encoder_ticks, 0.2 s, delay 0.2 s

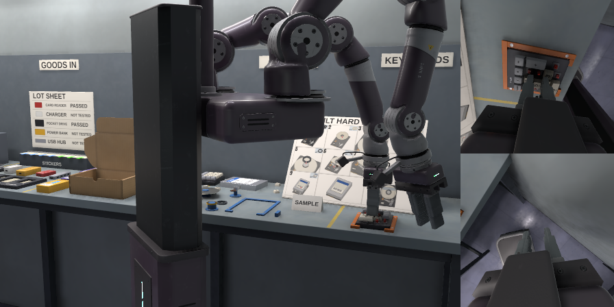R joints 20 30 53 108 -1 -30 -18, 339 -287 948, 30 -10 -95, -3 -100 9, 28. L joints -28 66 19 75 0 21 -22, 443 -11 888, -1 1 -100, -76 -65 0, 17. Torso joints 889. Base. Camera -491 -983 1245, 45 88 -15, 89 -46 0
2272,2393,2650,3276,2039,1711,1842,28,1735,2804,2260,2899,2047,2285,1798,17,889,0,0,2048

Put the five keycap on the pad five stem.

2272,2393,2650,3276,2039,1711,1842,28,1735,2803,2260,2899,2046,2286,1799,32,889,0,0,2048
